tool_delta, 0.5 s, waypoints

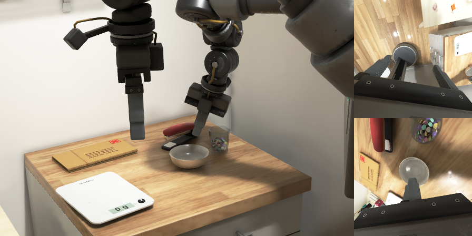R 39 597 1480, -31 95 9, 91 33 -25, 0. L -72 321 859, 0 100 0, -9 0 100, 110. Camera 1573, -1 35 94, 100 3 0

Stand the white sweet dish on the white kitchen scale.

R490547519500506517523 L501500500500500500500
